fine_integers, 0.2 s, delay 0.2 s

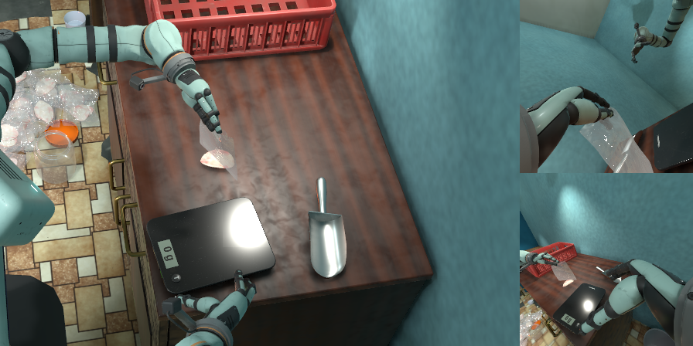R 424 -22 271, -19 76 -62, 97 23 -1, 81, tips 13 -10 103, 18 89 104, 3 90 105. L 502 358 177, 33 -67 -67, -28 60 -74, 0, tips 18 -51 101, 17 -74 107, 4 -35 104. Camera 235 -596 1452, 21 54 -82, 97 -22 11
42392,-2161,27092,-14483,-18254,-6898,8060,1259,-1032,10330,1784,8896,10429,338,8961,10529,50227,35754,17734,-5947,26436,-11776,0,1775,-5121,10075,1723,-7411,10687,442,-3549,10401

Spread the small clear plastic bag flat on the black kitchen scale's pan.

42407,-2168,27088,-14459,-18249,-6916,8060,1258,-1031,10331,1785,8896,10429,337,8961,10529,54743,28497,17630,-1827,27455,-11425,0,1408,-5370,9948,1728,-7474,10745,433,-3321,10275
